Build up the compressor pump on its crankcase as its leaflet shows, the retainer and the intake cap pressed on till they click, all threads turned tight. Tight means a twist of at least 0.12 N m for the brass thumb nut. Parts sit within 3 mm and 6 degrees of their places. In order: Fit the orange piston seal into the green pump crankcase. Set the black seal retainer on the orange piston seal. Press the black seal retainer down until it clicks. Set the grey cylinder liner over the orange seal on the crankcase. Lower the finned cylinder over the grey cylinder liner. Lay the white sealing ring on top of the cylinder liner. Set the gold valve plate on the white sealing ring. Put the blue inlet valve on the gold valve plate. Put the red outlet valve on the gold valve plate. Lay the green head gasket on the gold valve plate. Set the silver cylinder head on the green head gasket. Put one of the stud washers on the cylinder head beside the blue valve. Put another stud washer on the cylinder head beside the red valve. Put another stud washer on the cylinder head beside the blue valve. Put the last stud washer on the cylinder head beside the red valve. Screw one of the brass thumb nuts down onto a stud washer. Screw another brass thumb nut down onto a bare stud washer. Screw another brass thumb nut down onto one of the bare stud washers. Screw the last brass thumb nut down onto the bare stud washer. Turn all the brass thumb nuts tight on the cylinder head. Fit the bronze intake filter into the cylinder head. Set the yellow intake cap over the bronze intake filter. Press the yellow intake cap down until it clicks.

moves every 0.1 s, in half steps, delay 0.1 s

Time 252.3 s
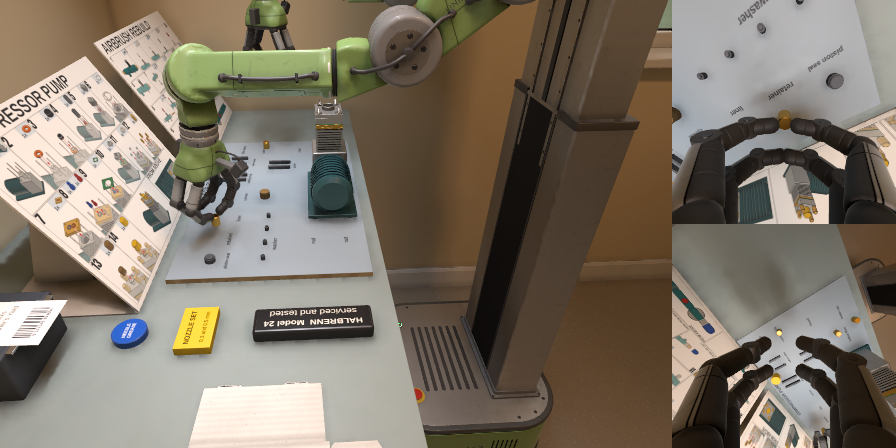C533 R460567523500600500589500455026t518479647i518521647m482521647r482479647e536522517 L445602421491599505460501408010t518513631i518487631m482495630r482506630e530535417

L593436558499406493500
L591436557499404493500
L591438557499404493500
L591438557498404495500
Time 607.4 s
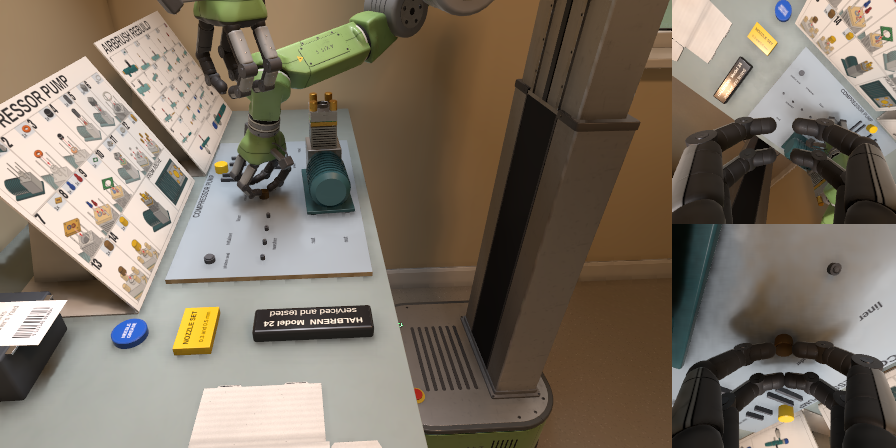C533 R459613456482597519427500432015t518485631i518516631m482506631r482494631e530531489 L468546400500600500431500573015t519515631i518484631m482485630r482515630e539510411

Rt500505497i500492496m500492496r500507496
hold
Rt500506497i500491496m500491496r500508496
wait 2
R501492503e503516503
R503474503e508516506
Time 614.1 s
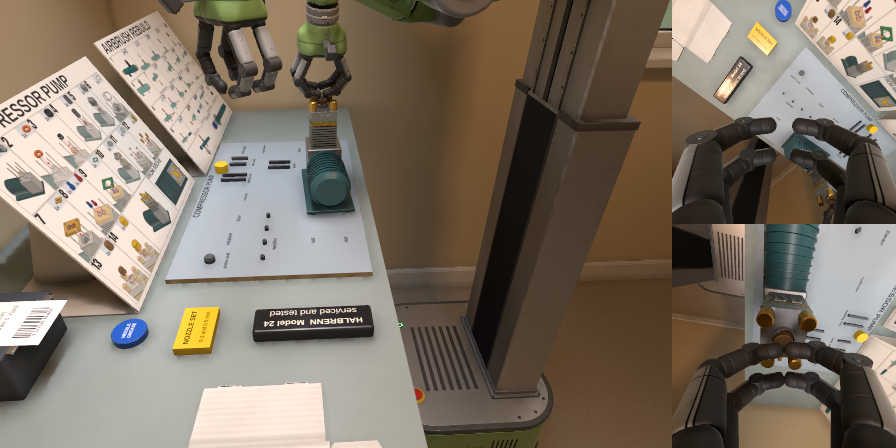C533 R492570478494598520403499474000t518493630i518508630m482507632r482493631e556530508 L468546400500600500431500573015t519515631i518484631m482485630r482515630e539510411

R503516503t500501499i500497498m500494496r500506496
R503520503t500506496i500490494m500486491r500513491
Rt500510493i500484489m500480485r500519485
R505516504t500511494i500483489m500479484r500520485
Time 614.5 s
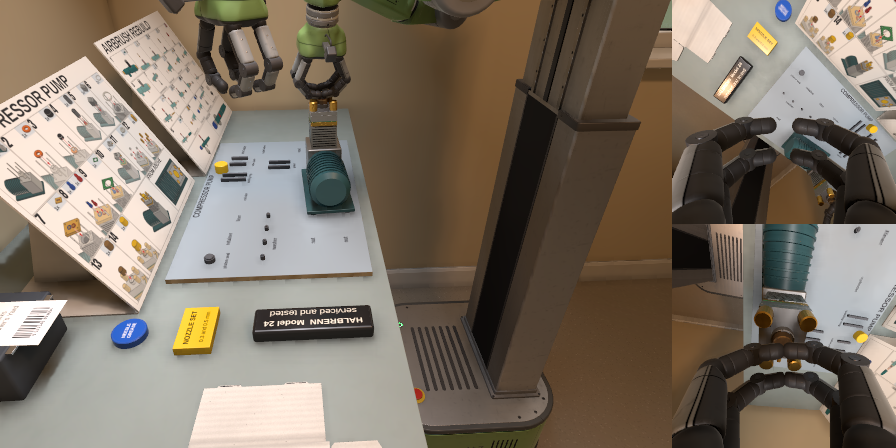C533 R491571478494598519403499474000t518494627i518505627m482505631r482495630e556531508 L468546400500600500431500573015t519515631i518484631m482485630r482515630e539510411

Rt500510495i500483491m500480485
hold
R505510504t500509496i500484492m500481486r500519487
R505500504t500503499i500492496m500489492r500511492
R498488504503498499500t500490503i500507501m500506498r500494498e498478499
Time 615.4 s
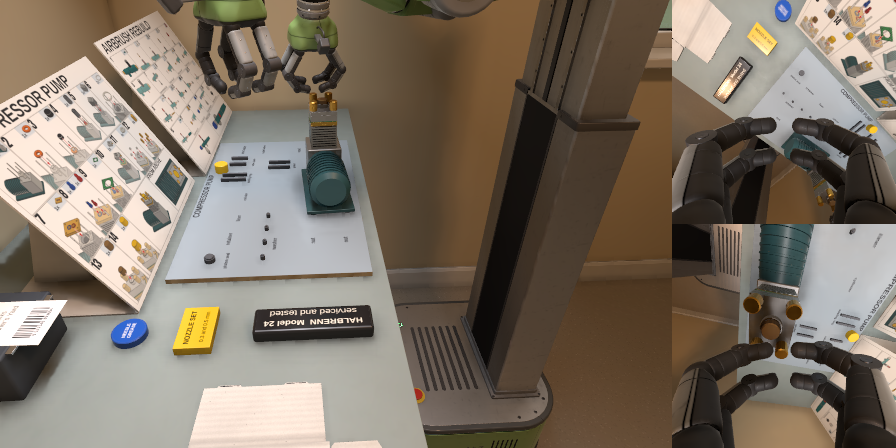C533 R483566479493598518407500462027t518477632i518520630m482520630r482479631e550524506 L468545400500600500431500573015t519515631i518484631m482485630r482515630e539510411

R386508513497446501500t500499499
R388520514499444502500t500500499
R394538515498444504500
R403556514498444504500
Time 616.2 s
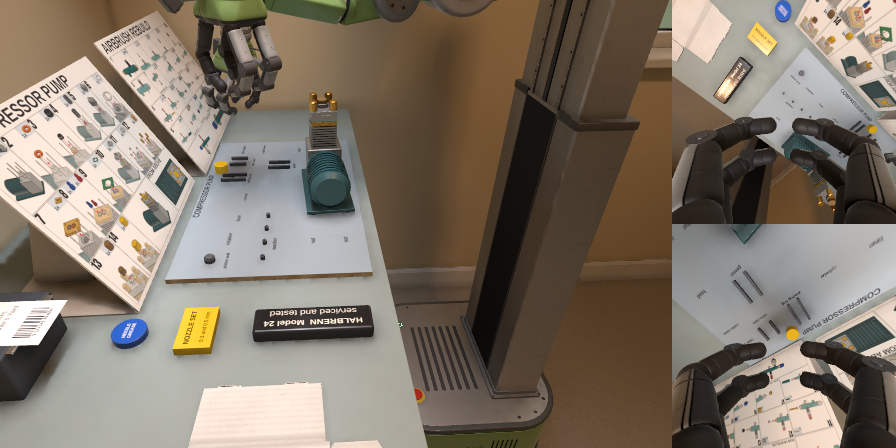C533 R441584484482598508460500408033t518475631i518524631m482524631r482476631e525526502 L468545400500600500431500573015t519515631i518484631m482485630r482515630e539510411

R440588508501458507500
R455582505501468507500
R477562503500480506500
R495540502
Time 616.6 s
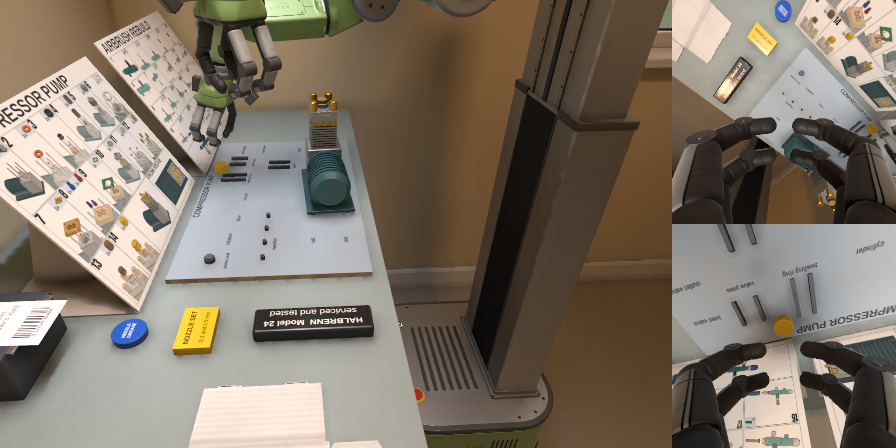C533 R429601485477597504487500401033t518475631i518524631m482524631r482476631e517525502 L467546400500600500431500573015t519515631i518484631m482485630r482515630e539510411

R504520502
hold
hold
hold
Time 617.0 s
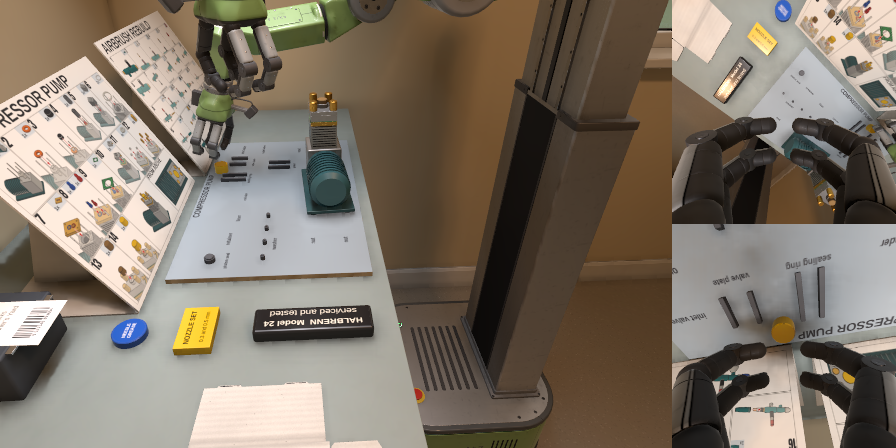C533 R428605485476597503488500401033t518475631i518524631m482524631r482476631e517526502 L468545400500600500431500573015t519515631i518484631m482485630r482515630e539510411

hold
hold
hold
hold
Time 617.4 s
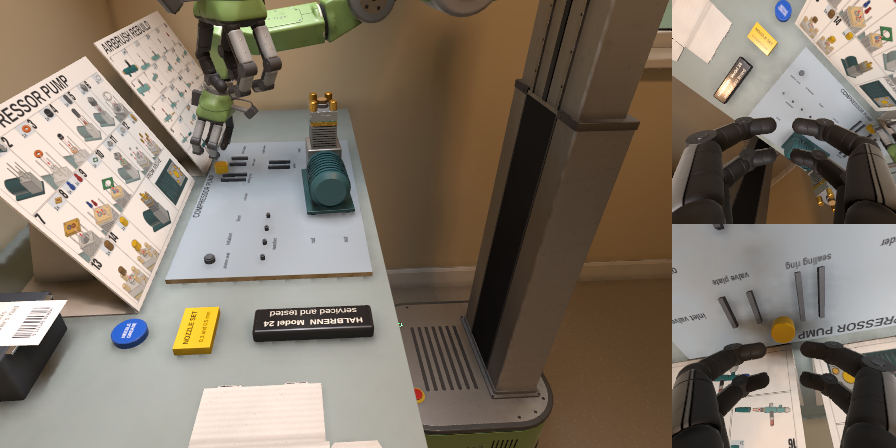C533 R428605485476597503488500401033t518475631i518524631m482524631r482476631e517526502 L467546400500600500431500573015t519515631i518484631m482485630r482515630e539510411

R502502501
R500508500
R500518500
R502524501
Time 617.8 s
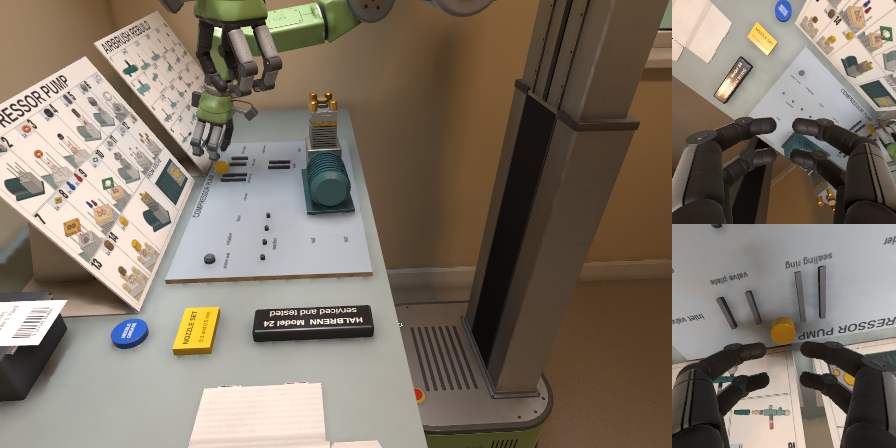C533 R428607485476597503488500401033t518475631i518524631m482524631r482476631e516526502 L468545400500600500431500573015t519515631i518484631m482485630r482515630e539510411

R501524503
R501520503
R502514501
R503508499
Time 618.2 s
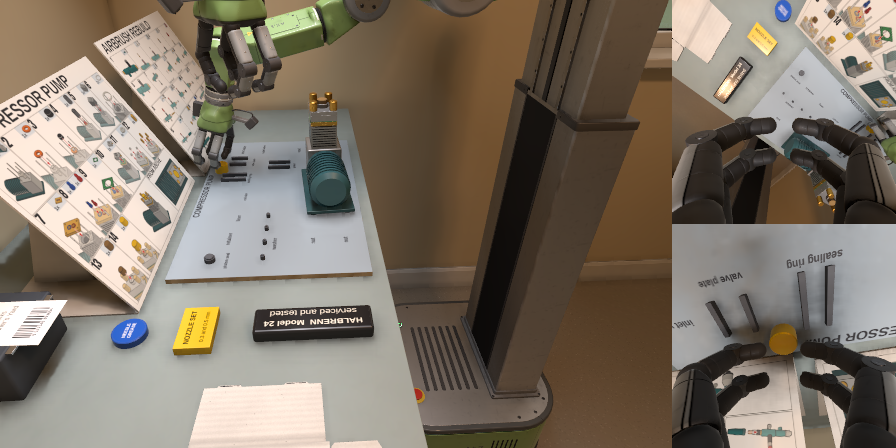C533 R428612485476597503488500401033t518475631i518524631m482524631r482476631e514525501 L467546400500600500431500573015t519515631i518484631m482485630r482515630e539510411

R504504502
R504502502
hold
hold
Rt500503500i500497500m500497500r500503500
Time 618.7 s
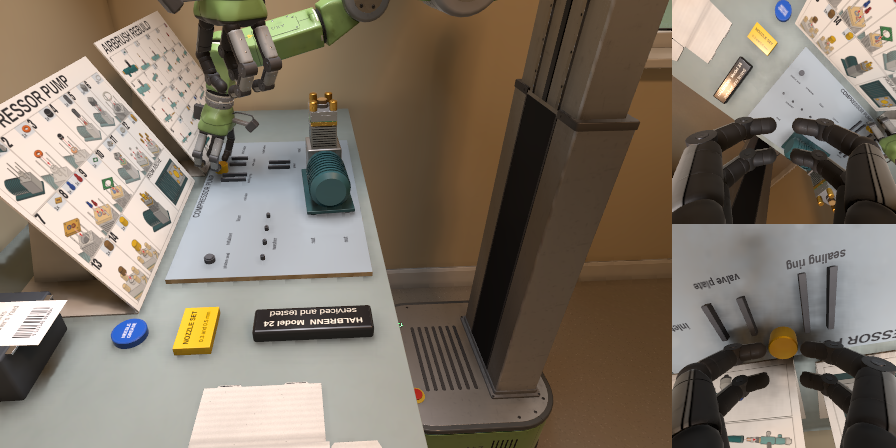C533 R428613485476597503488500401033t518475631i518524631m482524631r482476631e514525501 L467546400500600500431500573015t519515631i518484631m482485630r482515630e539510411

Rt500506500i500495500m500495500r500505500
Ri500495500m500495500r500505500
Ri500495500m500495500r500505500
Rt500498500i500500499m500495500r500505500
Ri500500499m500495500r500505500
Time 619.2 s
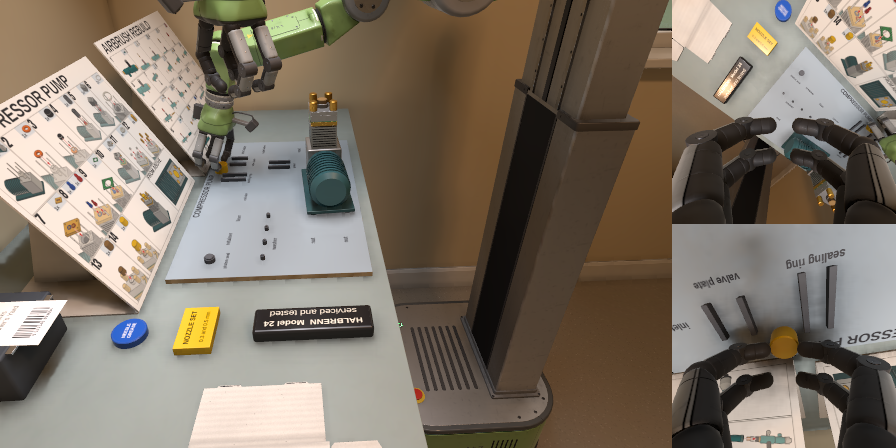C533 R428612485476597503488500401025t518480631i518521631m482519631r482482631e514525501 L468546400500600500431500573015t519515631i518484631m482485630r482515630e539510411

Rm500495500r500505500
R502498501m500495500r500505500
Rm500495500r500505500
Rm500495500r500505500
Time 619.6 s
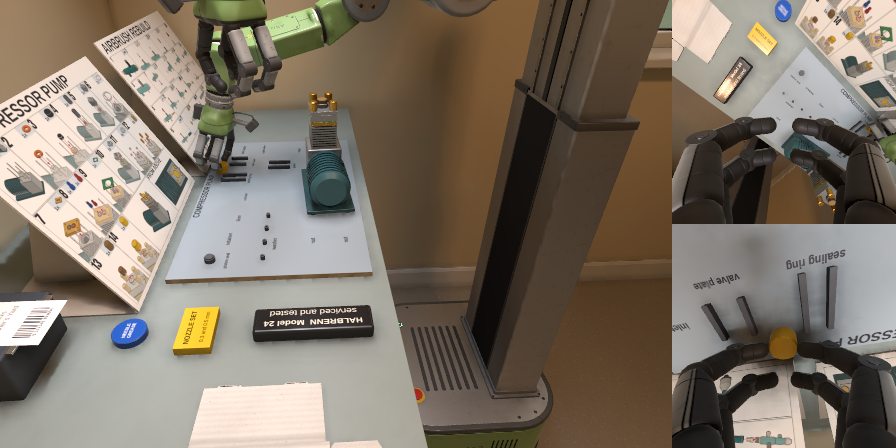C533 R428613485476597503488500401027t518478631i518521630m482513631r482487631e514525501 L467546400500600500431500573015t519515631i518484631m482485630r482515630e539510411

Rm500495500r500505500
Rm500495500r500505500
Rm500495500r500505500
Rt500505498i500497499m500498498r500503498
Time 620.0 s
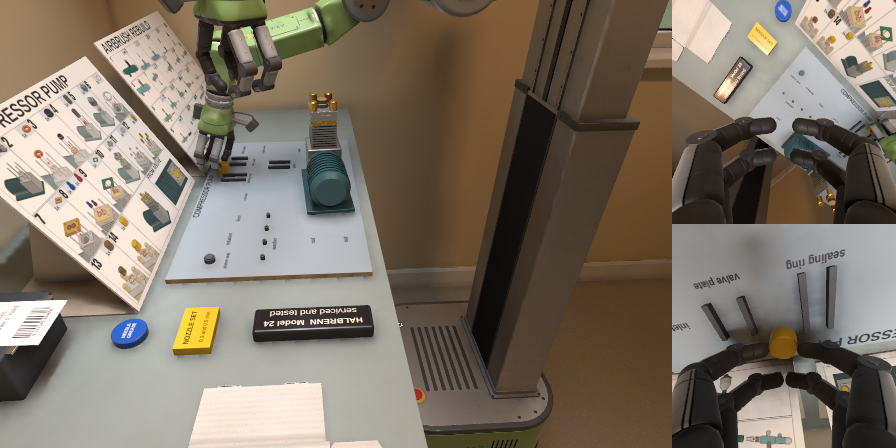C533 R428612485476597503488500401027t518478631i518521630m482508631r482493631e514525501 L468546400500600500431500573015t519515631i518484631m482485630r482515630e539510411

Rt500506499i500498500m500497499r500503499
Rt500508500i500496500
Rt500503500i500497499m500497499r500503499
Rt500504498i500493497m500494496r500506496
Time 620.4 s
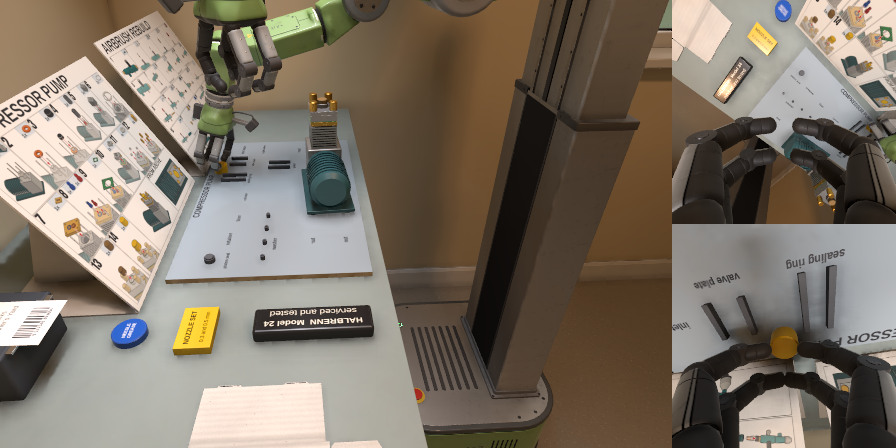C533 R428612485476597503488500401024t518482631i518522631m482507631r482494631e514525501 L468545400500600500431500573015t519515631i518484631m482485630r482515630e539510411

Rt500504497i500492496m500493496r500507496
Rt500506497i500490495m500491495r500509495
Rt500507497i500489495
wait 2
R504486502
R506470500500502500500
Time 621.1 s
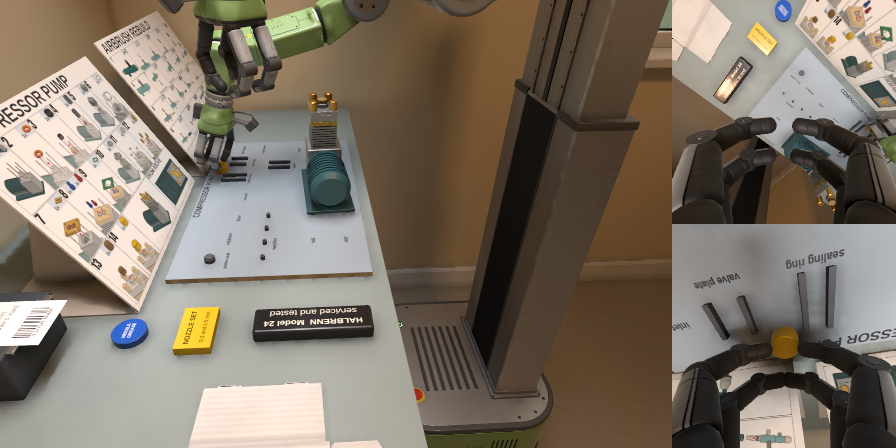C533 R428612485476597503488500401024t518481631i518521631m482506630r482495631e514526501 L468546400500600500431500573015t519515631i518484631m482485630r482515630e539510411

R513444499500510500500
R525422497499518497500
R544406494499530497500
R555398493499540497500
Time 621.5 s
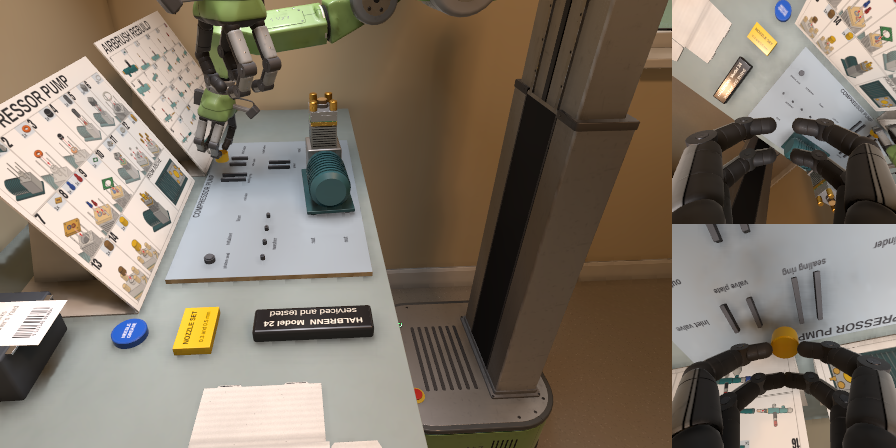C533 R431600485477597504479499402024t518482631i518521631m482506630r482495631e522527502 L467546400500600500431500573015t519515631i518484631m482485630r482515630e539510411

R562398491500544496500
R562398491498544495500
R562398491500546496500
R564400492500546496500
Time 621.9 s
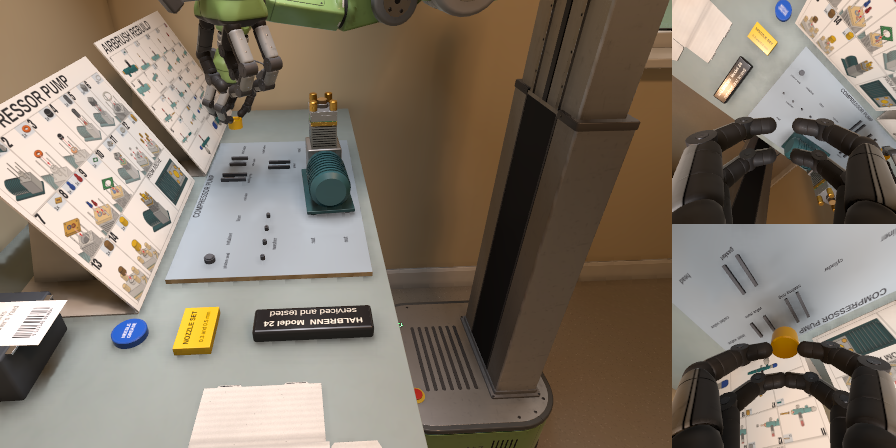C533 R444579483481598509451498413024t518482631i518521631m482506630r482495631e530527502 L468545400500600500431500573015t519515631i518484631m482485630r482515630e539510411

R574408489502548496500e526470494
R585422488501550498500
R599442487503550499500
R608460486503550499500
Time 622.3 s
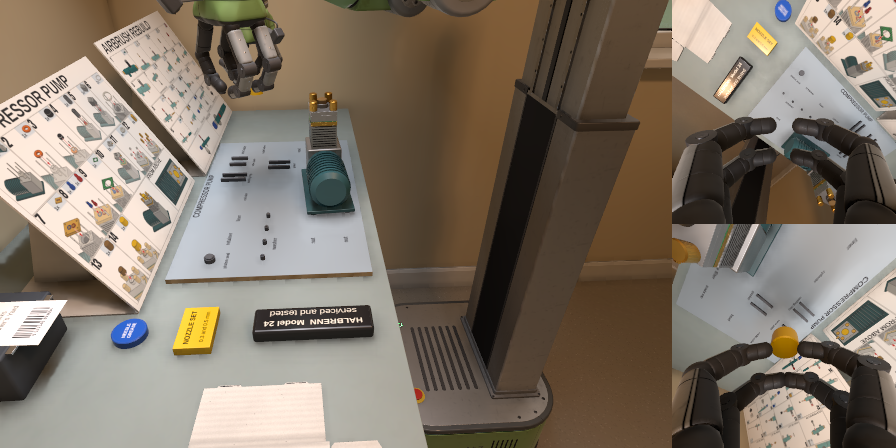C533 R460561481486598515424499435024t518482631i518521631m482506630r482495631e539522502 L467546400500600500431500573015t519515631i518484631m482485630r482515630e539510411

R614478487504548500500e564476513
R614494487504546500500e568470519
R605512487504540500500e562476523
R586524490503532499500e548494520
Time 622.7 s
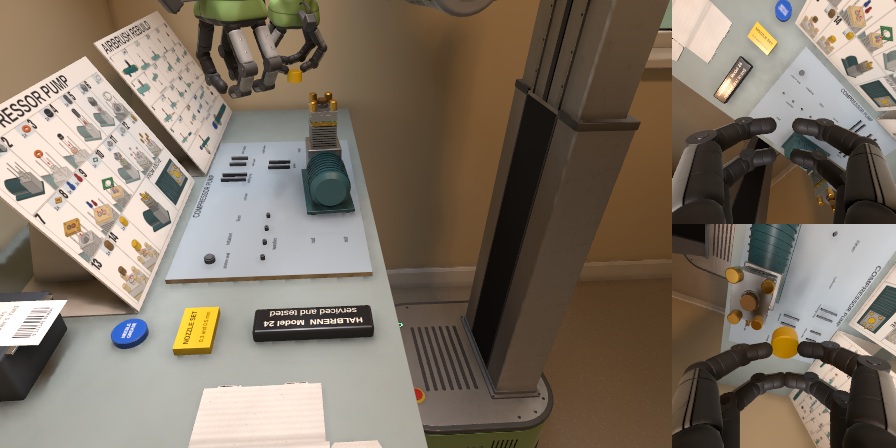C533 R483558478491597521407499463024t518482631i518521631m482506630r482495631e553518506 L468546400500600500431500573015t519515631i518484631m482485630r482515630e539510411

R552530495503520499500e525508513
R520530498e509512504
R504520500
hold
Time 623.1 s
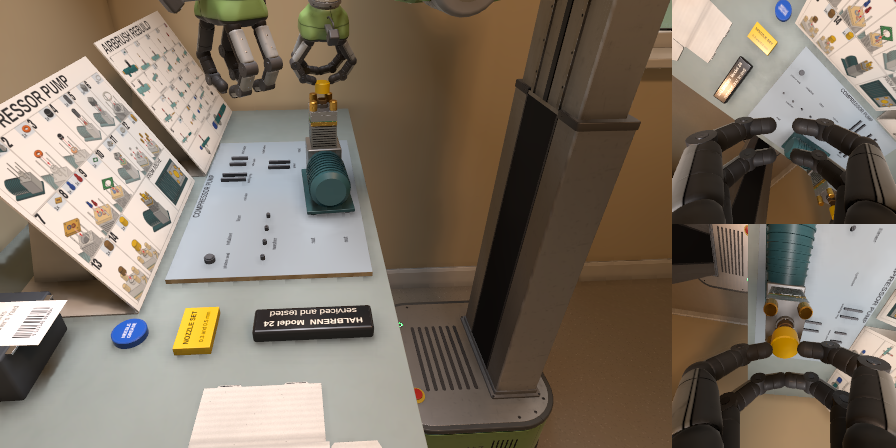C533 R492563477493597524403500475024t518482631i518521631m482506630r482495631e556520508 L468546400500600500431500573015t519515631i518484631m482485630r482515630e539510411

R502500501
hold
hold
hold
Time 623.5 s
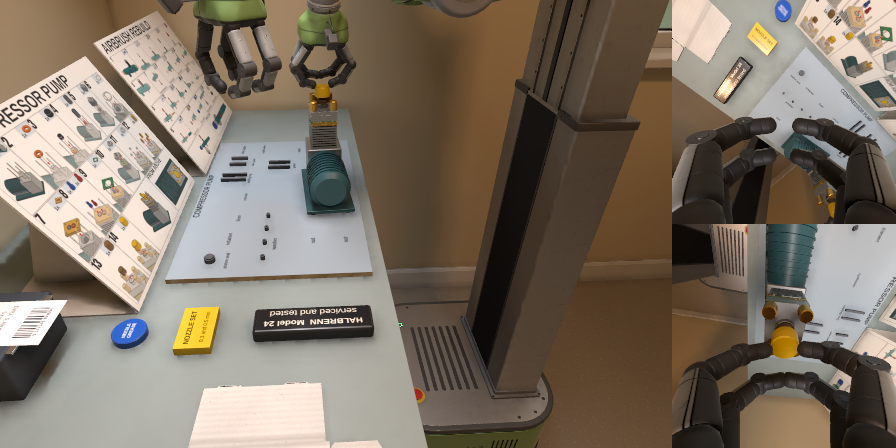C533 R492564477494597524403500475024t518482631i518521631m482506630r482495631e556520508 L468546400500600500431500573015t519515631i518484631m482485630r482515630e539510411

hold
hold
hold
R500506500 L502500501
R500514500503500499500
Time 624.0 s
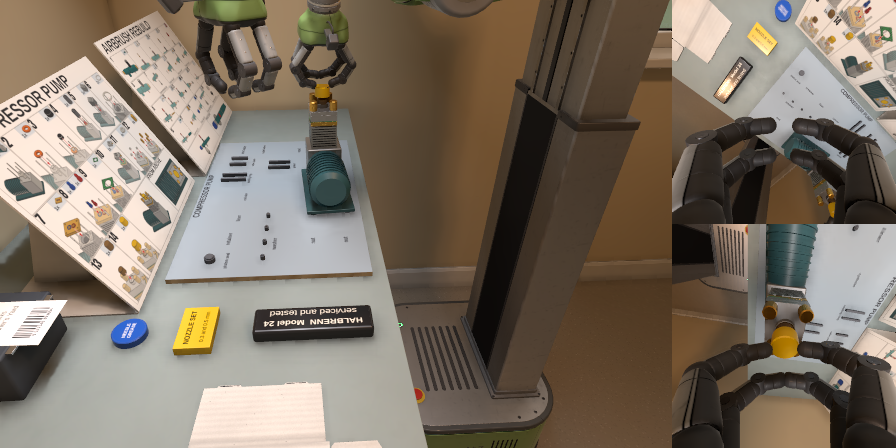C533 R492564477494597524403500475024t518482631i518521631m482506630r482495631e556520508 L467546400500600500431500573015t519515631i518484631m482485630r482515630e539510411

R502518501
R503518499
R503516499
R502514501
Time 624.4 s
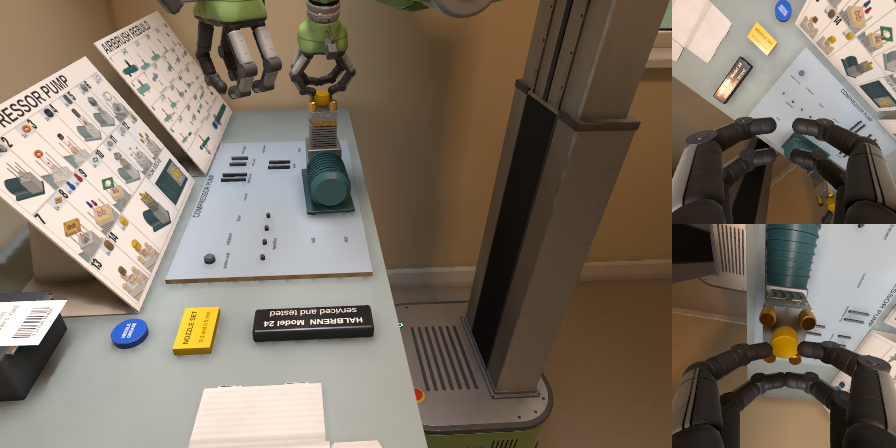C533 R492568477494597525403501475024t518482631i518521631m482506630r482495631e556522508 L467546400500600500431500573015t519515631i518484631m482485630r482515630e539510411

hold
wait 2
Rt500506497i500492496m500493496r500507496
R502498501t500502499i500497499m500497499r500503499
R502492501t500499500i500501500m500501500r500499500
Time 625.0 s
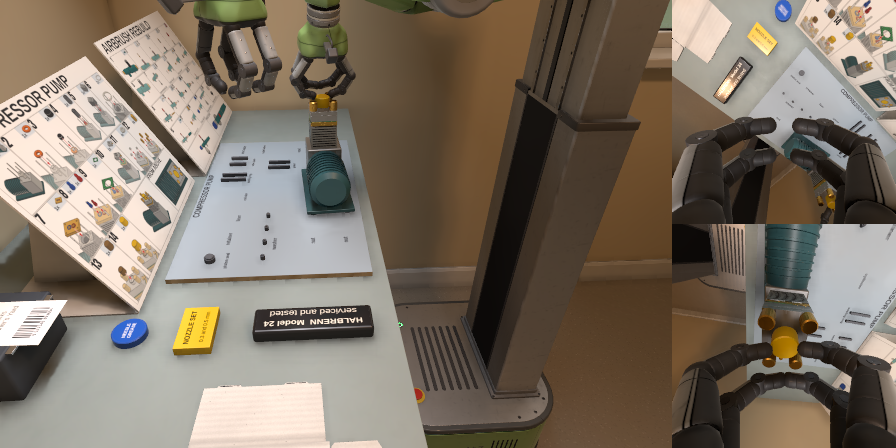C533 R492569477494597525403501474024t518482631i518521631m482506630r482495631e556523508 L467546400500600500431500573015t519515631i518484631m482485630r482515630e539510411

R502488501t500498500
R502488501t500497500i500503500m500502500r500498500
R501488503t500495500i500506500m500509500r500491500
Rt500494500i500508500m500515500r500484500
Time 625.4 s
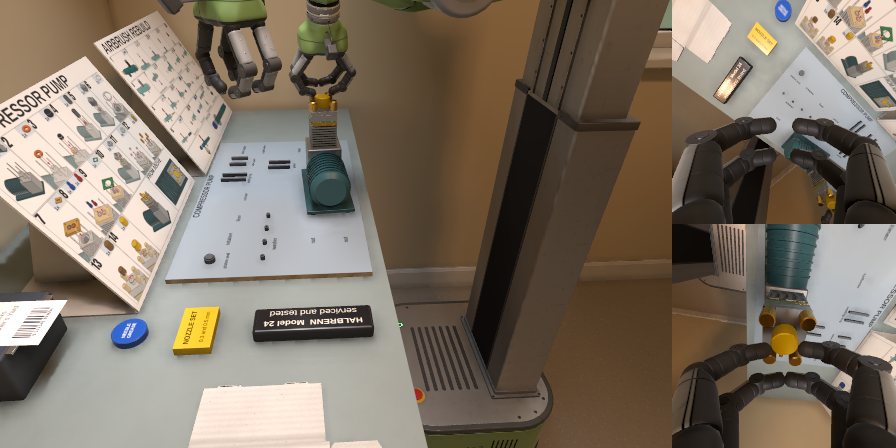C533 R492567477494597525403501475028t518479631i518523631m482508631r482492631e556522508 L467546400500600500431500573015t519515631i518484631m482485630r482515630e539510411

Rt500498500i500505500
Ri500501500
Ri500498500
Rt500508499i500497499m500496499r500504499
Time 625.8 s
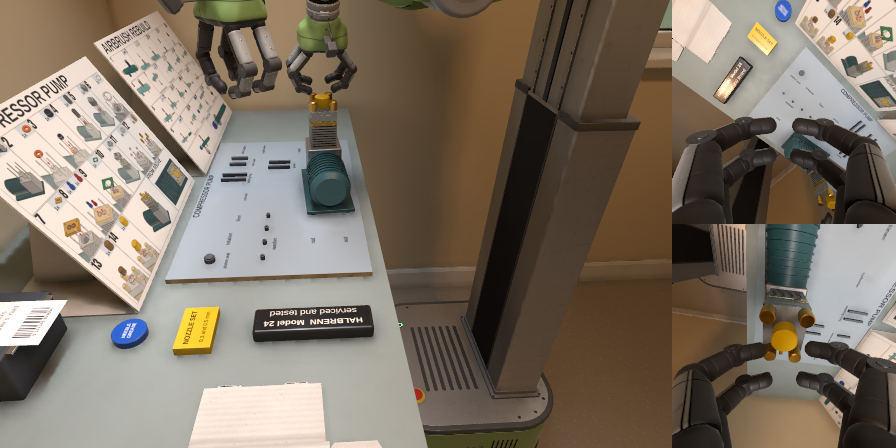C533 R492567477494597525403501474036t518476631i518528631m482522631r482478631e556522508 L467546400500600500431500573015t519515631i518484631m482485630r482515630e539510411

R502498501496500498500i500495499m500494499r500506499
R502500501494500500500t500505500i500495500m500495500
R502500501494500500500t500502500i500495500m500495500r500505500
R501500503494500500500i500495500m500495500r500505500
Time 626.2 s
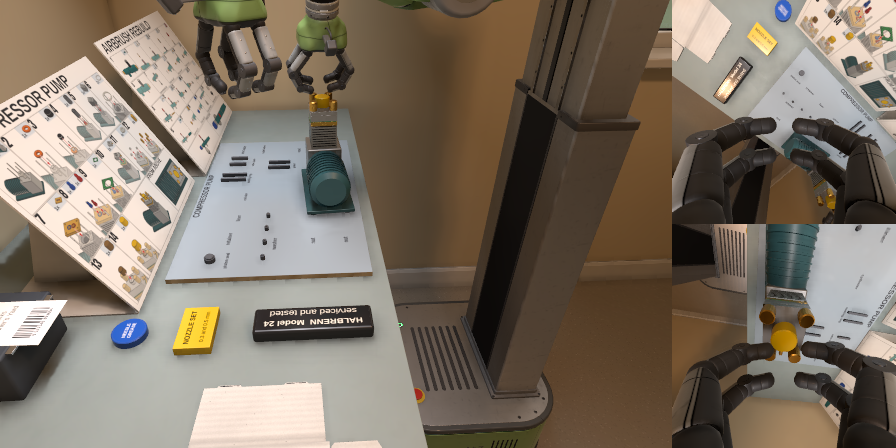C533 R492567477495597522403500474024t518483631i518523631m482517631r482483630e556522508 L467546400500600500431500573015t519515631i518484631m482485630r482515630e539510411

R501500503494500500500t500501500i500495500m500495500r500505500
R501502503494502500500t500502500i500495500m500495500r500505500
R502502501492500499500t500503500i500495500m500495500r500505500
R501502503494500500500t500504500i500495500m500495500r500505500
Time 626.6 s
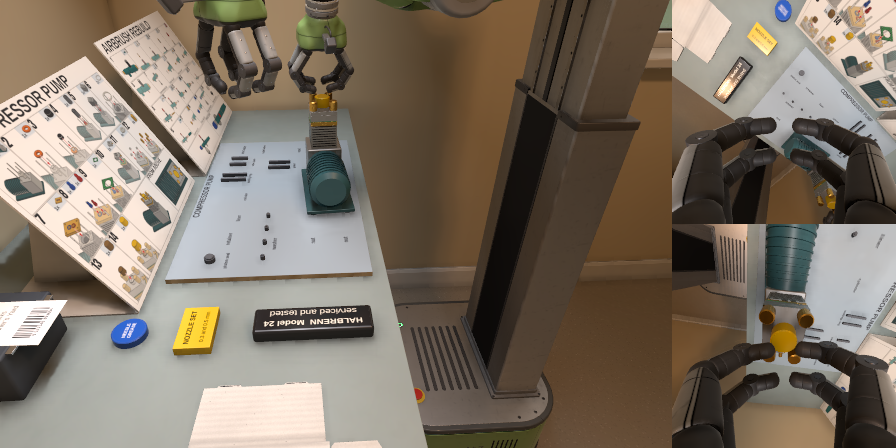C533 R492567477496598518403500475017t518485631i518518630m482512631r482488630e557523509 L467546400500600500431500573015t519515631i518484631m482485630r482515630e539510411

R501506503t500504500i500495500m500495500r500505500
R501512503498500499500t500504500i500495500m500495500r500505500
R501514503t500504500i500495500m500496500r500504500
R501512503t500504500i500495500
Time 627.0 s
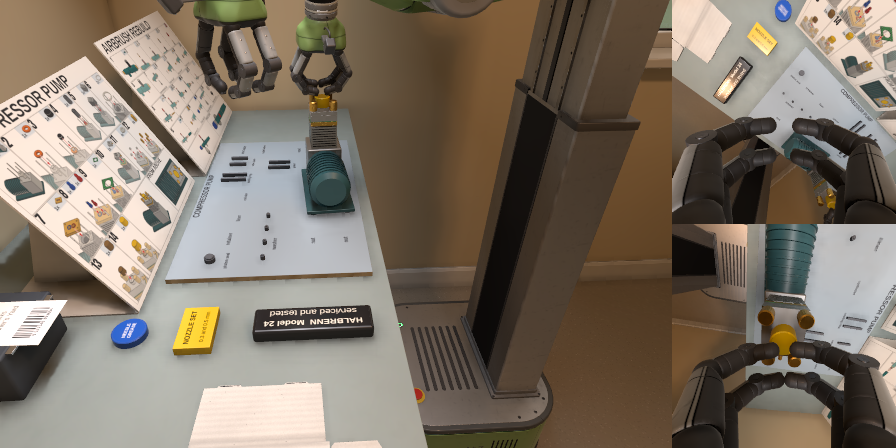C533 R492569477496599515403500475006t518490630i518512630m482507631r482493631e557525509 L467546400500600500431500573015t519515631i518484631m482485630r482515630e539510411

R503514503t500503500i500496500
R505518504t500503501i500496501
R505520504i500497502
R504522506i500497502
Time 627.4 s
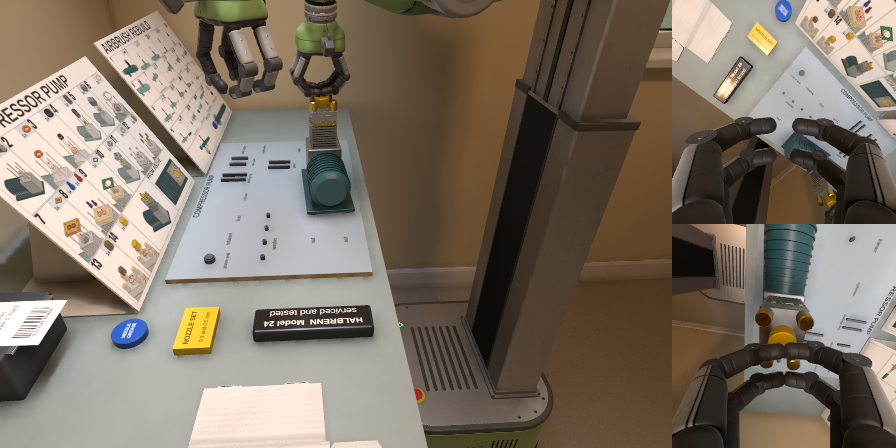C533 R491570477495599514403499475000t518494628i518507629m482506632r482493632e557526510 L468546400500600500431500573015t519515631i518484631m482485630r482515630e539510411

Rt500499501i500499500m500495497r500505497
Rt500504498i500491496m500487492r500512492
Rt500509495i500485491m500481486r500519486
R505520504t500510495i500483491m500480485r500520485
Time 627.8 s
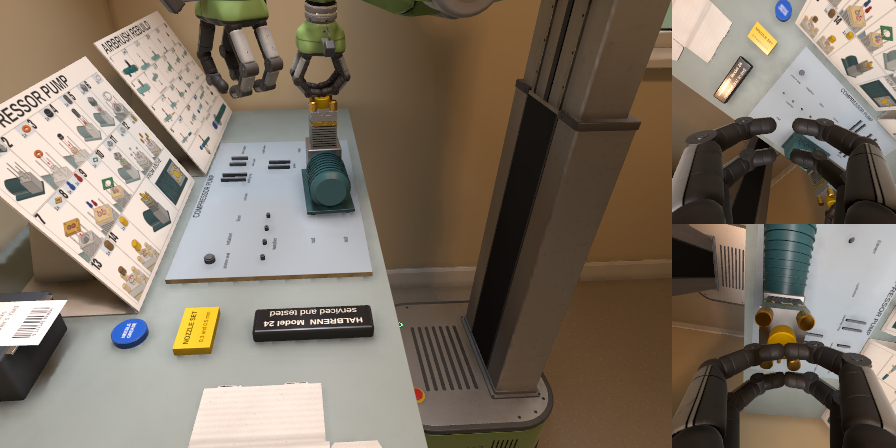C533 R491570478495599513403499475000t518494627i518506627m482505631r482494631e557526510 L468546400500600500431500573015t519515631i518484631m482485630r482515630e539510411

R505518504i500484491
R506510502t500501500i500493497m500490492r500510492
R504500502t500487504i500511502m500510498r500490498
R504488500t500476504i500523504m500524500r500476501
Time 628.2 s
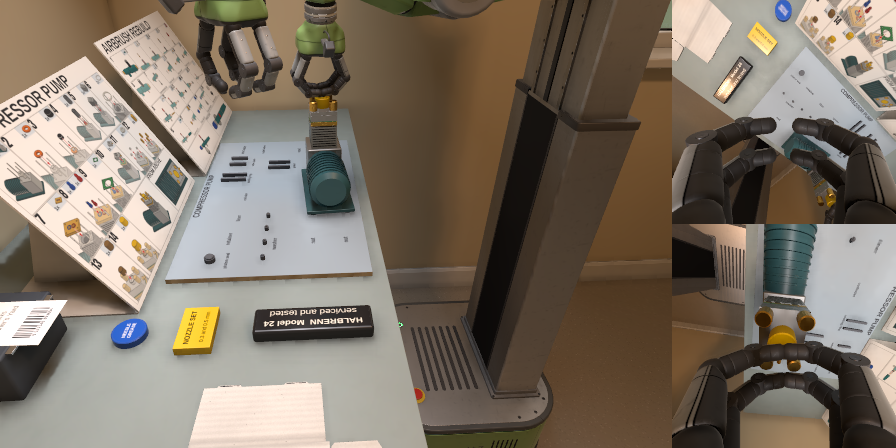C533 R491570478496599514403500475000t518493627i518506627m482506629r482494629e557526509 L467546400500600500431500573015t519515631i518484631m482485630r482515630e539510411

R505476498t500475504i500524504m500525502r500476502
R506470500t500481502m500518502r500482502
R501470509t500494500
R484474534498500499500
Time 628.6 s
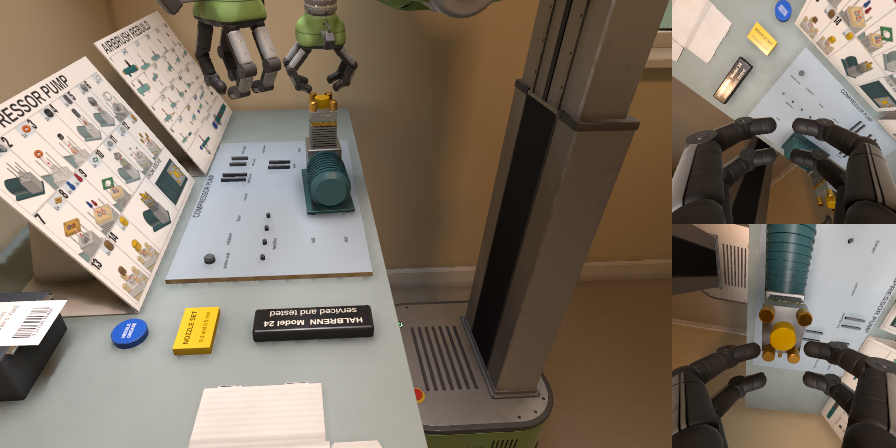C533 R491565478496599515403500475046t518467631i518529631m482529631r482471631e557523509 L468546400500600500431500573015t519515631i518484631m482485630r482515630e539510411

R466482562494500498500t500502500
R453492582490500498500
R446498588490500498500t500501500
R445502592490500498500e473496508
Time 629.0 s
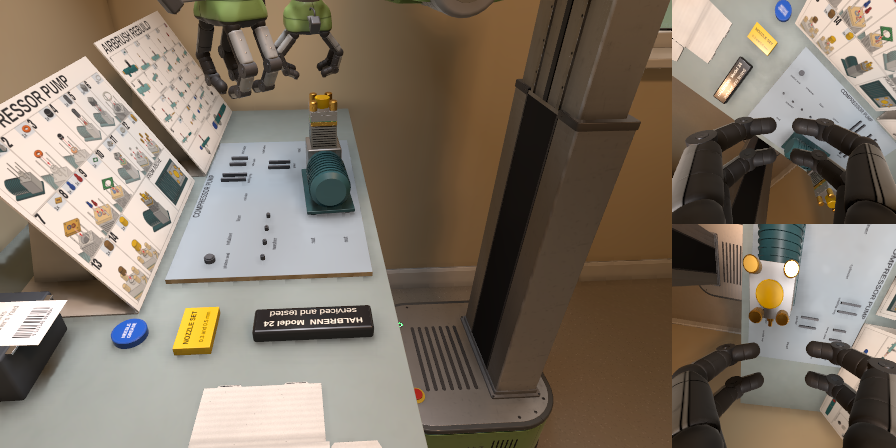C533 R482563493498600508403500475045t518469631i518530631m482530631r482470631e554522511 L467546400500600500431500573015t519515631i518484631m482485630r482515630e539510411

R447502591492500499500e466492510
R451502586492500499500e460494512
R455502577492500499500e458496513
R467500558494500500500e467496512
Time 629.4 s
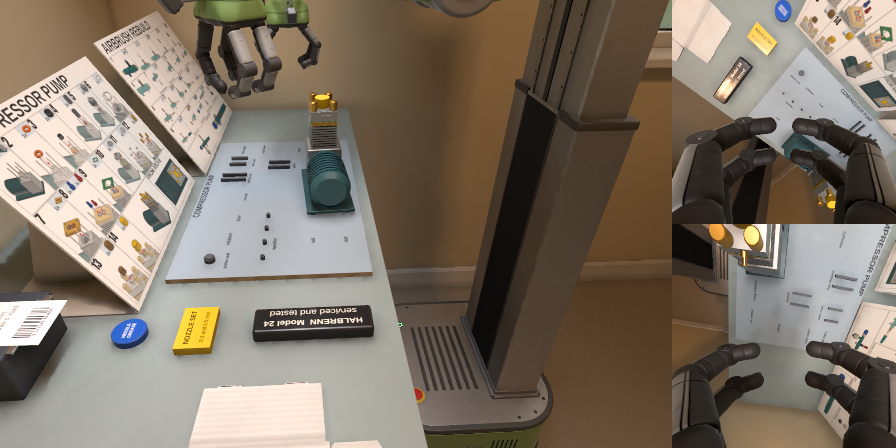C533 R471563510500600501403500475045t518469631i518530631m482530631r482470631e546520513 L467546400500600500431500573015t519515631i518484631m482485630r482515630e539510411

R478498537e477496508
R490498518e490500504
Re497500501
hold
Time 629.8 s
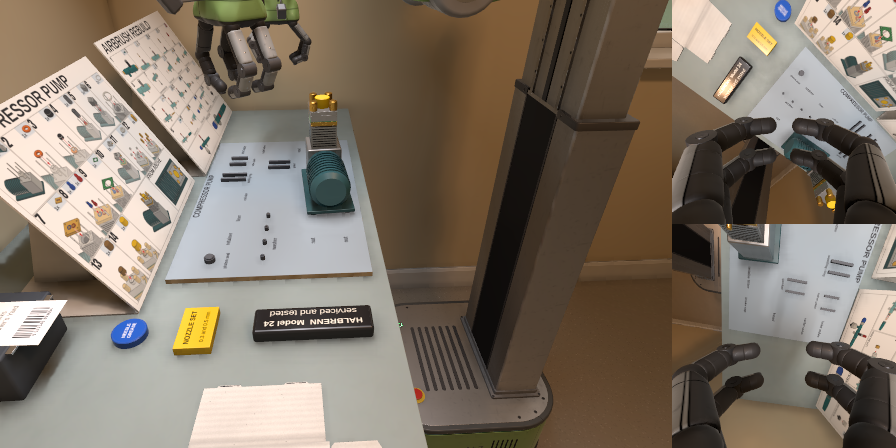C533 R468563515500600500403500475045t518469631i518530631m482530631r482470631e543520514 L467546400500600500431500573015t519515631i518484631m482485630r482515630e539510411

hold
R503500499
hold
hold
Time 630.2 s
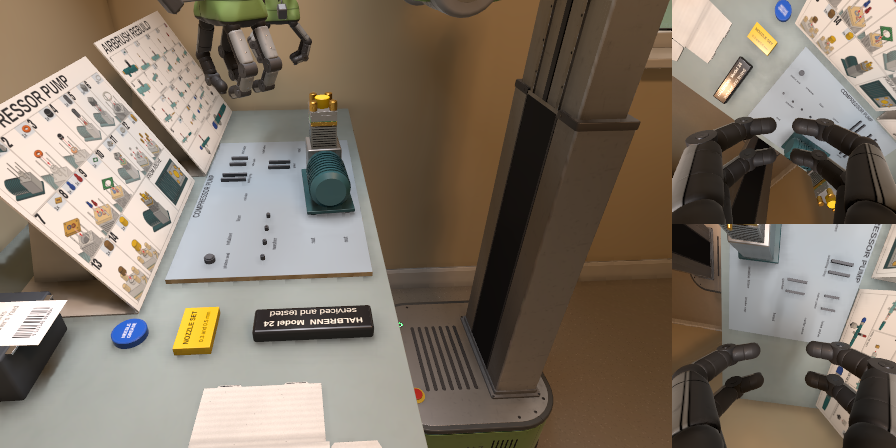C533 R468563515500600500403500475045t518469631i518530631m482530631r482470631e543520514 L467546400500600500431500573015t519515631i518484631m482485630r482515630e539510411

R503500499
hold
hold
hold
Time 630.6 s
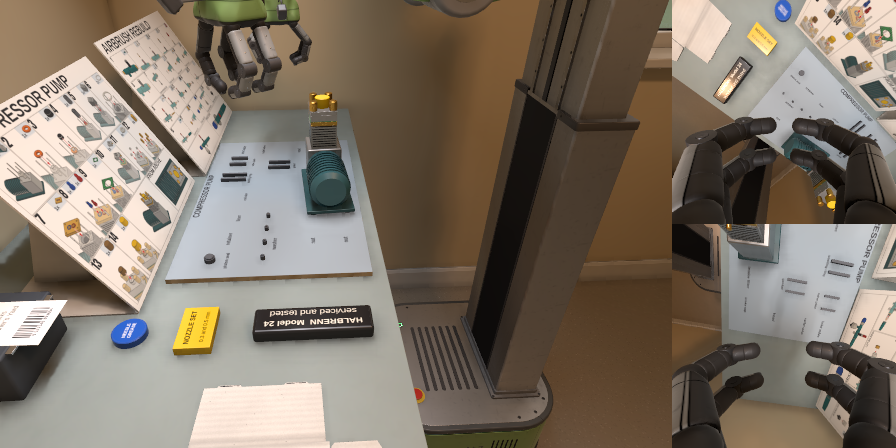C533 R468563515500600500403500475045t518469631i518530631m482530631r482470631e543520514 L467546400500600500431500573015t519515631i518484631m482485630r482515630e539510411

hold
hold
hold
hold
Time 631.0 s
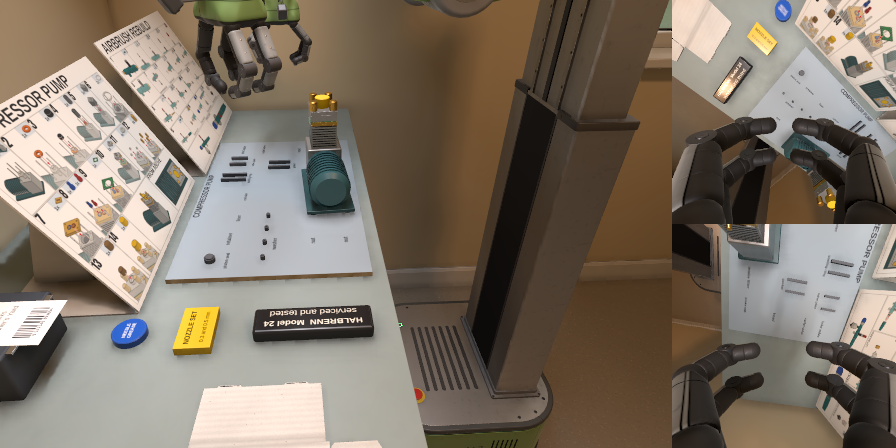C533 R468563515500600500403500475045t518469631i518530631m482530631r482470631e543520514 L467546400500600500431500573015t519515631i518484631m482485630r482515630e539510411

done
